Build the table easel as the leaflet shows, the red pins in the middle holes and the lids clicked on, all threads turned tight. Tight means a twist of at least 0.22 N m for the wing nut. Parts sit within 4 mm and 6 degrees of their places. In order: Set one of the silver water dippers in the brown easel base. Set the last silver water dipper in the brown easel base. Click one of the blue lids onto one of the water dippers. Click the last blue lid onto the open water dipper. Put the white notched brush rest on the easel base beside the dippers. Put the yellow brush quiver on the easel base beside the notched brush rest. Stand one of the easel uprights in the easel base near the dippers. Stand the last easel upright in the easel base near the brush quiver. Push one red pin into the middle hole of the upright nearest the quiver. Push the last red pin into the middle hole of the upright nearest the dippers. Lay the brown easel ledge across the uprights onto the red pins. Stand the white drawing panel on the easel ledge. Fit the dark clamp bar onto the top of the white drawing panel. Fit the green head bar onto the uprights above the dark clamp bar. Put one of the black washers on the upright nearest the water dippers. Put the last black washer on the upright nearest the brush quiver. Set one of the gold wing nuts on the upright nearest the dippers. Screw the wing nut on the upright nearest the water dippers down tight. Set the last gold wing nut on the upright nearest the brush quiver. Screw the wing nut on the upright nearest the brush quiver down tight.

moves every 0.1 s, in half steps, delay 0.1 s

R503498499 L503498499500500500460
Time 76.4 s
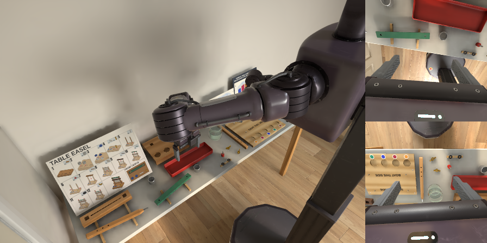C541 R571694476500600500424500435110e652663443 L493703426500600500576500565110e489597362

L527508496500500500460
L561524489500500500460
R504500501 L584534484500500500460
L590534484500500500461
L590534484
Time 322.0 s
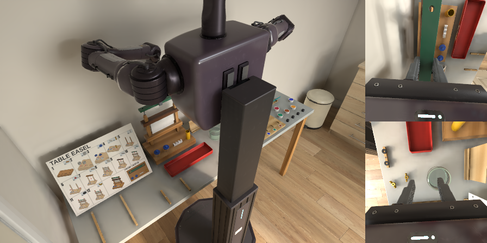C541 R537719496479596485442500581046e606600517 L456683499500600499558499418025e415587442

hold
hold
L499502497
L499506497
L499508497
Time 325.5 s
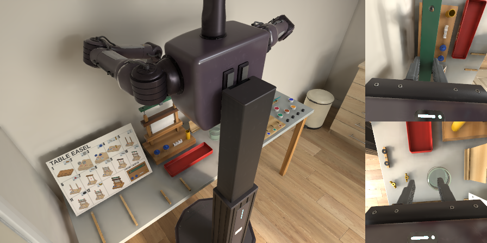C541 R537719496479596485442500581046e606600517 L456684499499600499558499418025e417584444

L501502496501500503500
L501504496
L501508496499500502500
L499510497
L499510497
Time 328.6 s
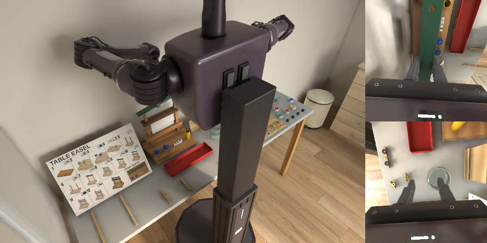C541 R537719496479596485442500581046e606600517 L453681488498600499558500418025e410582436

hold
L501498496
hold
hold
hold
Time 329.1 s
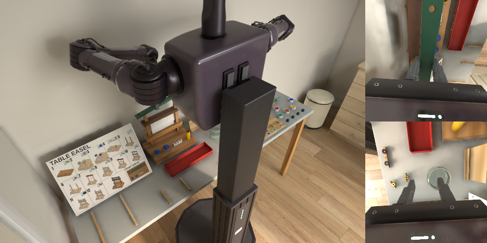C541 R537719496479596485442500581046e606600517 L453681485498600499558500418025e410582435

hold
hold
L504504514497500503500e524492529
L508508532495498509500e543488553
L509508541494498511500e552488558
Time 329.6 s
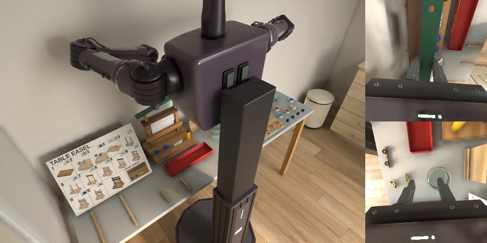C541 R537719496479597485442500581046e606600517 L453682487496600497558500419025e414581441

L508510539492500510500e555492555
L508510537492500510500e556498551
L506506532495500509500e553500544
L502502518e535500527
L501500504
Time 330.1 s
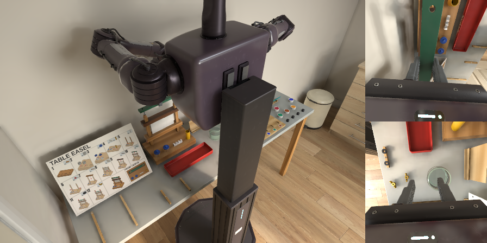C541 R537719496479596485442500581046e606600517 L455684498487599490558500419025e427579452

hold
hold
L499500496499500502500
L499504496
L501508496
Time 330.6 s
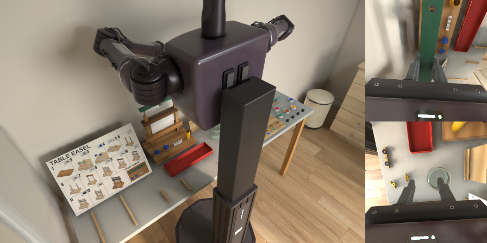C541 R537719496479596485442500581046e606600517 L455684499487599491558500419025e428579452

L501510496
L499510496
L498512495
hold
hold
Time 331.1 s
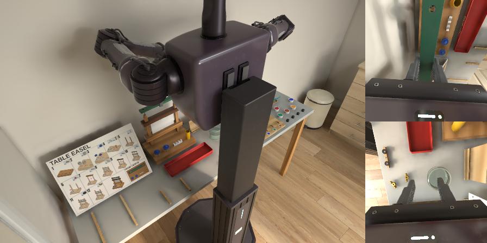C541 R537719496479596485442500581046e606600517 L456686499487599491558501419025e428580453

hold
L498494495
L496480492
L497472484
L496474473
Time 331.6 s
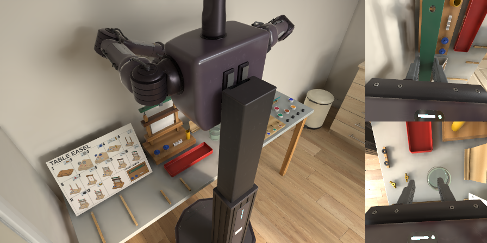C541 R537719496479596485442500581046e605600517 L455684499486599490558500419025e427579452

L494484462
L491494452
L490498450
L488498454
L493498470
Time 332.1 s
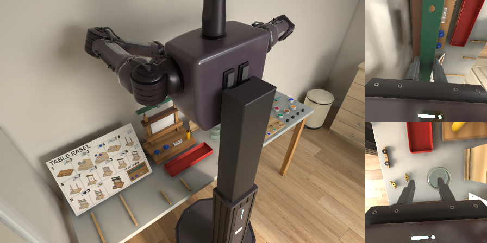C541 R537719496479596485442500581046e606600517 L453681489486599491558500419025e421577446

hold
hold
hold
hold
hold
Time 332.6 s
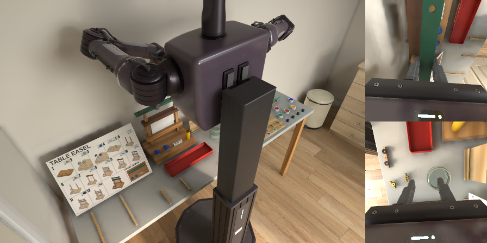C541 R537719496479596485442500581046e606600517 L453681485486599490558500419025e419576444

hold
hold
L504504514500502500500
L507508530
L509508535e529506527
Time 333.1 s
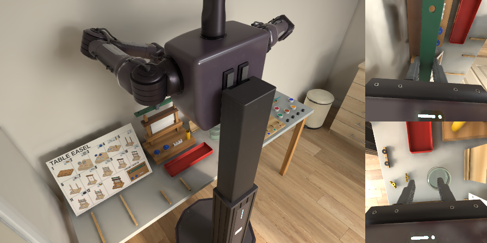C541 R537719496479597485442500581046e606600517 L453682488486599490558500418025e421577447

L509508535e528504524
L509508535503500499500
L509508530
L505504516
hold
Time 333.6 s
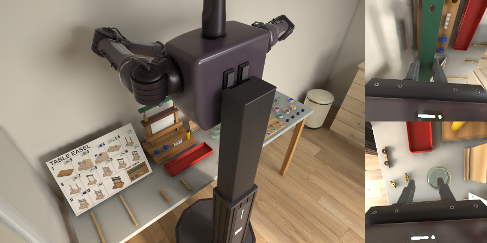C541 R537719496479596485442500581046e606600517 L455684497487599491558500418025e426579451

L499498497
hold
hold
L501500498
L501504498
L499508497
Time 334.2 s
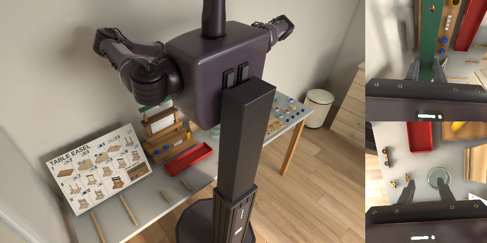C541 R537719496479596485442500581046e606600517 L456685498487599491558500418025e427580452

L499510497500502500500
L499510496
L499510496500500500500
hold
hold
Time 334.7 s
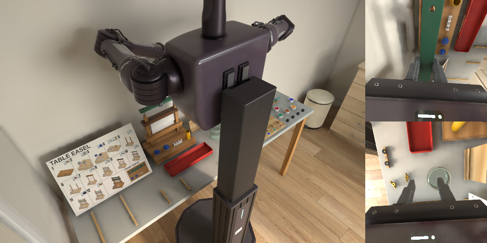C541 R537719496479596485442500581046e605600517 L456686498486599491557501418025e428580453

hold
L498494495
L499478491
L497470484
L496474473
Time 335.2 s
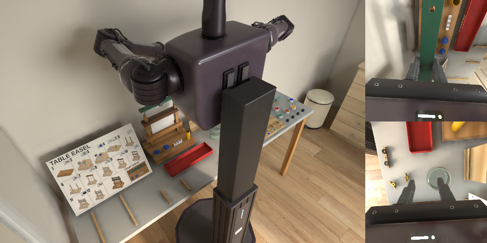C541 R537719496479596485442500581046e605600517 L455684498487599491557500418025e427579452

L494486462
L491496452
L488498449
L488498454e481494481
L493498470e492494491
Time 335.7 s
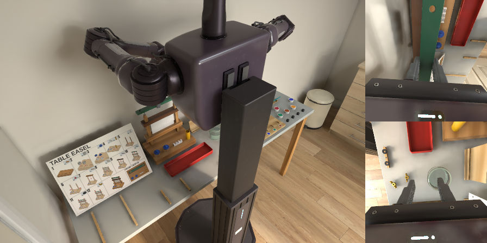C541 R537719496479596485442500581046e606600517 L453681488487599491557500418025e420577446

hold
hold
L501500498
hold
hold
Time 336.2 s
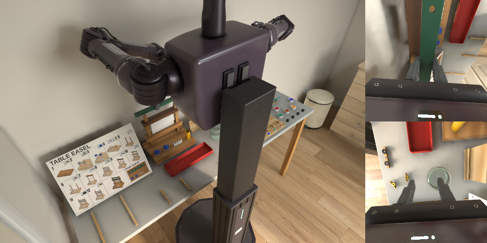C541 R537719496479596485442500581046e606600517 L453681485487599491557500418025e418576444

hold
hold
L504502514
L508506532
L510508539
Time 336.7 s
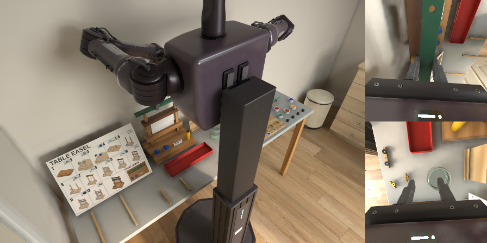C541 R537719496479596485442500581046e606600517 L453681486487599491557500418025e419576445

L510508539
L510508537500498500500
L508506532
L504502518
L501500503
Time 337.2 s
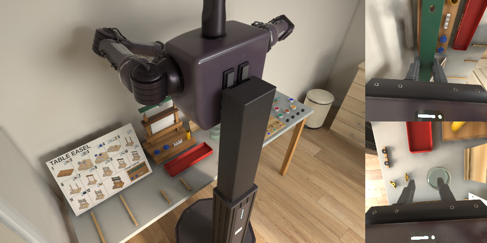C541 R537719496479596485442500581046e606600517 L456684498487599490558499419025e427579452

hold
hold
L499502497
L499506497502500501500
L499508496
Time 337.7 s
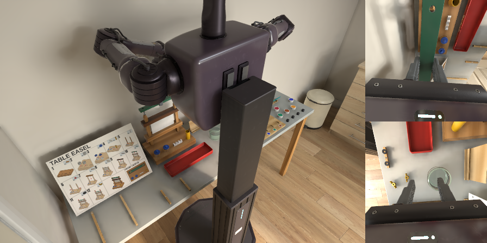C541 R537719496479596485442500581046e605600517 L456685498487599490558500419025e427580452

L499510496
L499510496
L499510496
L499512496
hold
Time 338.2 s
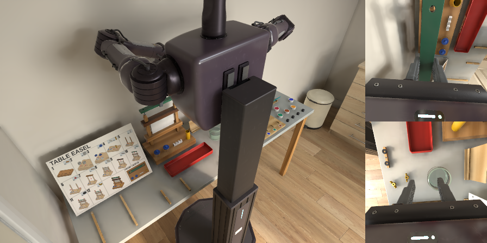C541 R537719496479596485442500581046e605600517 L456686498486599491558501419025e427581453

hold
L498494495
L498480493
L496472486
L497474472e487478487
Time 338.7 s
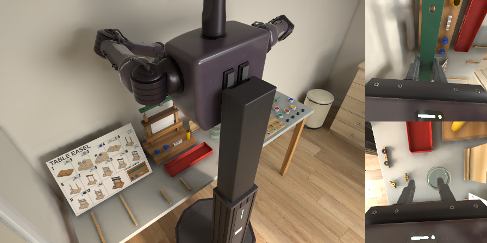C541 R537719496479596485442500581046e605600517 L455685498486599491558501419025e427580452

L493484459
L489494452
L487498451
L488498456
L493498470
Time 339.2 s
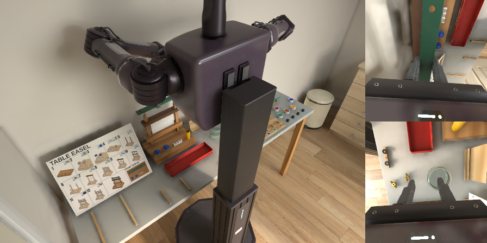C541 R537719496479596485442500581046e606600517 L453681488486599491558501418025e420576446

hold
hold
hold
hold
hold
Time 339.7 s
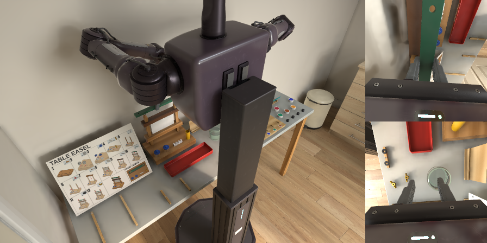C541 R537719496479596485442500581046e606600517 L453681485486599491558501419025e418576444

hold
hold
L502504513
L506508532
L508508539
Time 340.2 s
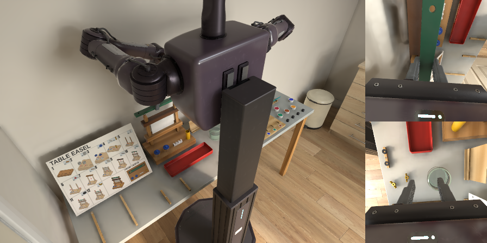C541 R537719496479597485442500581046e606600517 L453682487487599491558500419025e421577446

L508508537
L507508534
L506506532
L504504518
L501500504
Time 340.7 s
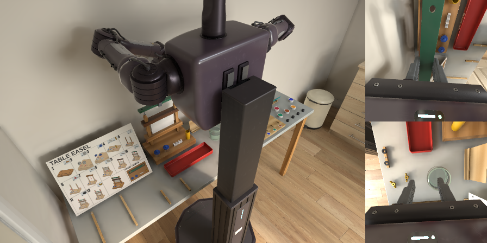C541 R537719496479596485442500581046e606600517 L455684498486599491558500419025e427580452

L499498497
L499498496
hold
L501502496498502499500
L501504496
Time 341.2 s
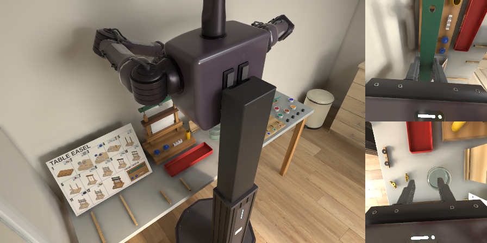C541 R537719496479596485442500581046e605600517 L455684498486599491558501419025e427580452

L499506496
L499510496
L499512496
L499510496
L499512496
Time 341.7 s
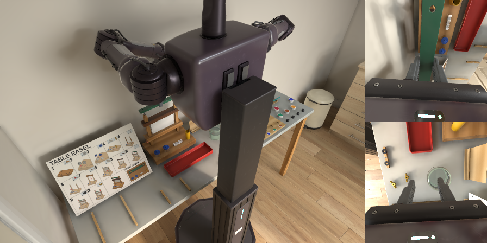C541 R537719496479596485442500581046e605600517 L455686498487599490557500418025e427581452

hold
hold
L498504495
L498498495
L499492497
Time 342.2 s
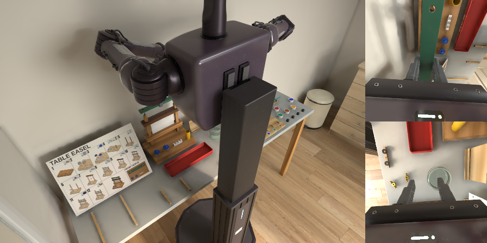C541 R537719496479596485442500581046e605600518 L455686498487599490557500418025e427581452

L501486498e504488501
L501486496502498501500e504488501
hold
L499498496500500500500
hold
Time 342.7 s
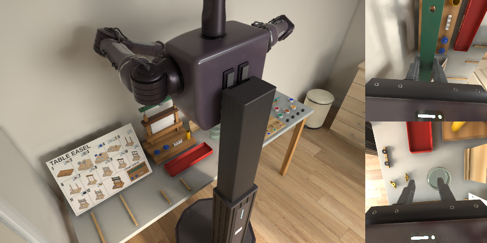C541 R537719496479596485442500581046e606600517 L455684498487599491558500418025e427579452

R494498498500502500500
R479488495502510511500
R458478492507520523500
R451474489507524528500
R451472489507524528500
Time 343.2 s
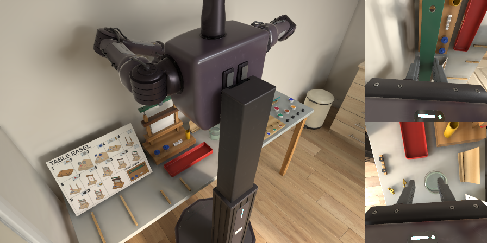C541 R531716495467594490451492587046e609599515 L455684498487599490558500418025e427579452

R449472489507524528500e516512484 L499498497
R448472491505524529500e508516488
R449472493504522531500
R449470493504522531500
R450470491504522531500
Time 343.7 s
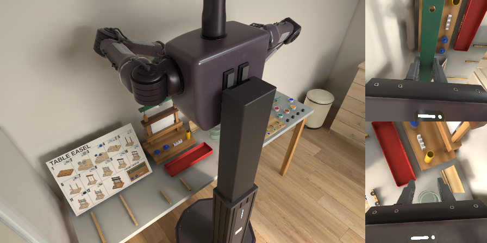C541 R518709494444583504474478594046e611602512 L455684498487599490558500418025e427579452

R452470492502522530500
R453470490502520532500
R451470489502520532500
R452470492502520532500
R452468492501518534500
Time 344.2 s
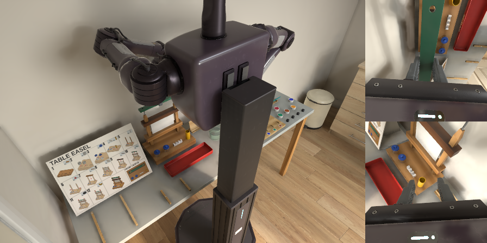C541 R505701492425563518500473596046e606611513 L455684498487599490558500418025e427579452

R453468490498516535500
R453466490499516534500
R454466493499516534500
R455468491498514535500
R453468488498514535500e453556482
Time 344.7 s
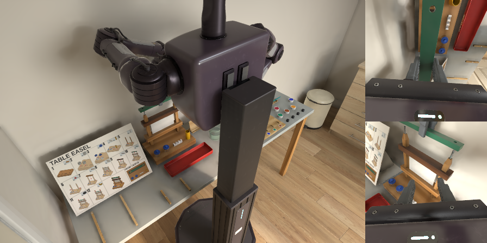C541 R490692490411534532526479594046e595630510 L455684498487599490558500418025e427579452

R457468489499512534500
R465474492498510529500
R475482492499506521500e484532480
R481484493499504516500e495524479
R487488495498504512500e496518482
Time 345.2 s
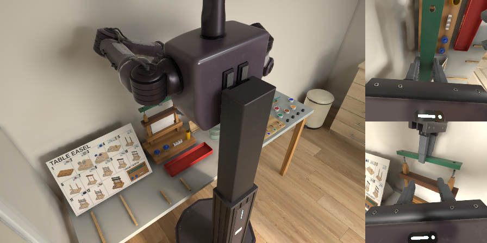C541 R481685489409511539538488592046e588639505 L455684498487599490558500418025e427579452

R493492496500504506500
hold
R499500497
hold
hold
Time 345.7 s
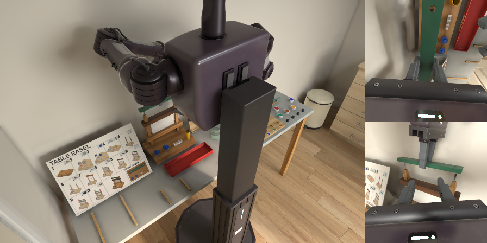C541 R479684488409506542541491591046e587642502 L455684498487599490558500418025e427579452

L504502499
L508504501
L506502500
hold
hold
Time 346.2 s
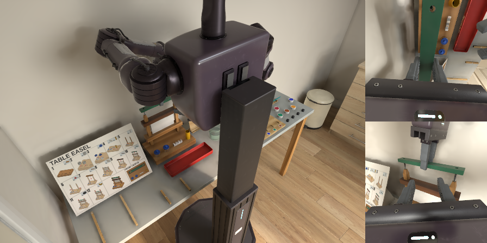C541 R479684488409506542541491591046e587642502 L456685499487599490558500418025e429580453

hold
L501498496503498499500
hold
L499504496
L499508496
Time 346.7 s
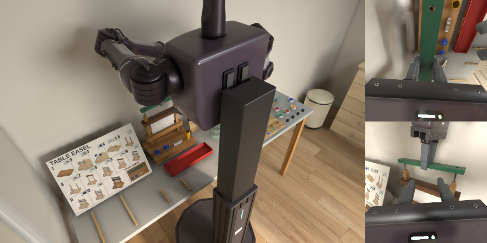C541 R479684488409506542541491591046e587642502 L457685499487599491558500419025e428580453

L499510497
L501510498500500500500
L501508496
hold
L499502497
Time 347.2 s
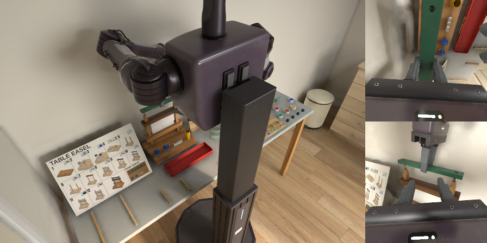C541 R479684488409506542541491591046e587642502 L457687499486599490558500419025e429582454

hold
hold
L501508496
L501514496
L501514498
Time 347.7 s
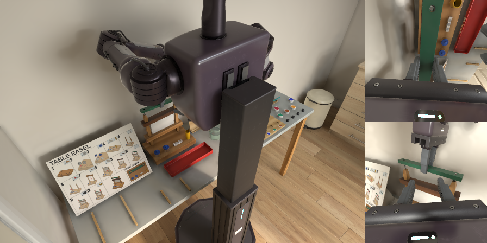C541 R479684488409506542541491591046e587642502 L456688499486599490558500419025e429582454

L501514498
L499514496
L499514496
hold
hold
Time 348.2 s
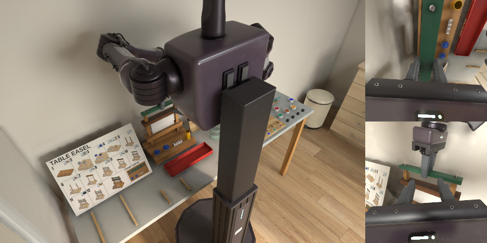C541 R479684488409506542541491591046e587642502 L457692499488599492559500419025e428585453

L499502496
hold
L499502496499500502511
hold
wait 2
L499500496
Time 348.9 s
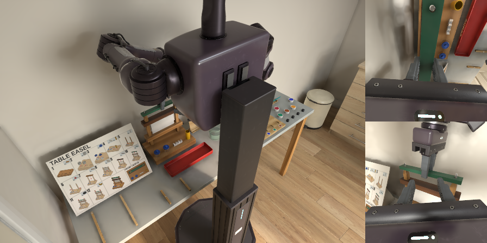C541 R479684488409506542541491591046e587642502 L457693499488599492559501419036e429585454

hold
L499494496
L501478496
L504460499
L506452502
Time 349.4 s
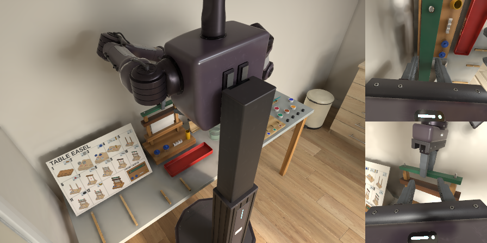C541 R479684488409506542541491591046e587642502 L457688499487599491559501419036e429582453

L506456502
L504472499
hold
hold
hold
R516518484501492485486
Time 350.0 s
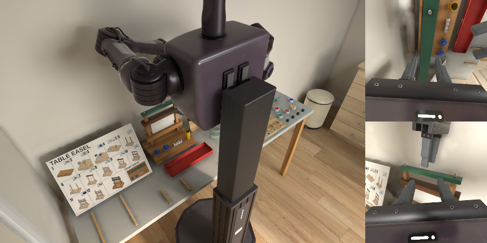C541 R479684488409506542541491591046e587642502 L458682500487599491559501419036e428579453

R533540471502484471500
R541548466503484467500
R541546466503484467500
R539546467501482466500
R539546467501482466500
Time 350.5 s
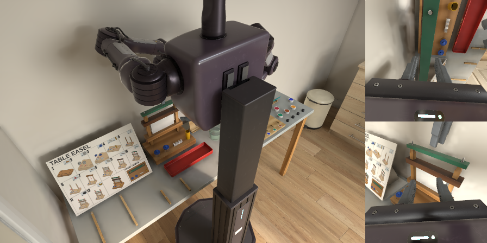C541 R489695481409530530525481595032e595634506 L458682500487599491559501419036e428579453

R541546468503484467500
R543548468503484467500
R543546468501484466500
R543546468501484466500
R543546468502482465500e499482515
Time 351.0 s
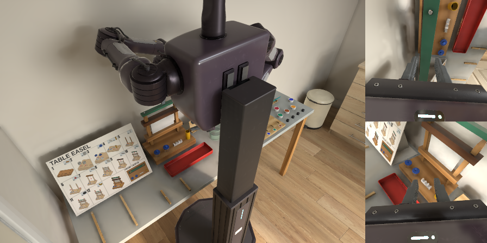C541 R500708473420557517502475597032e599629508 L458682500487599491559500419036e428579453

R543544468502482465500e495486513
R545544469503484467500e495492509
R545544469503484467500
R545544469501484466500
R546544469501484466500
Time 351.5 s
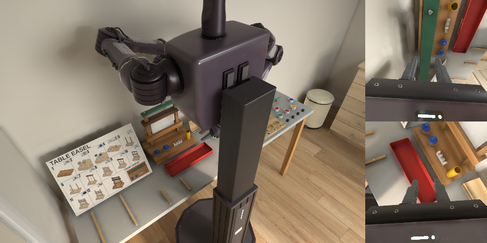C541 R511720466438578507481476595032e598627510 L458682500487599491559500419036e428579453

R546544469503484467500
R546542469503482467500
R546542469501482466500
R546542469502484465500
R548540470502484465500
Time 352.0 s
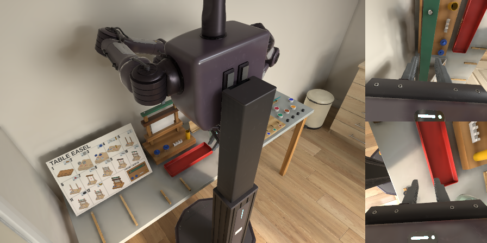C541 R524732458465594501459484590032e594630511 L458682500487599491559501419036e428579453

R546538471501484466500
R541534474502486471500
R538528477502488475500
R529522483500490481500
R519516488501494485500
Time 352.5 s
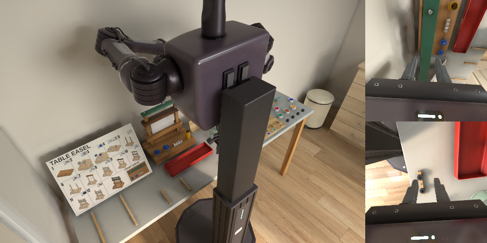C541 R536742451493600500444496583032e588637508 L458682500487599491559500419036e428579453

R510508491501496492500
hold
hold
hold
R501520496
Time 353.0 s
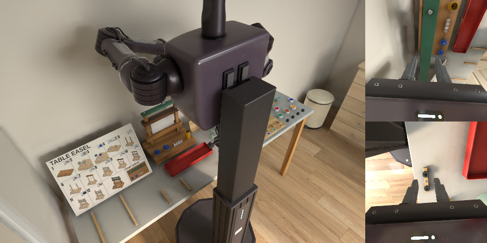C541 R539745450500600500441500581032e587640506 L458682500487599491559500419036e428579453

R501542496500502500500
R501546496
R501540496
R501530498
R499522497
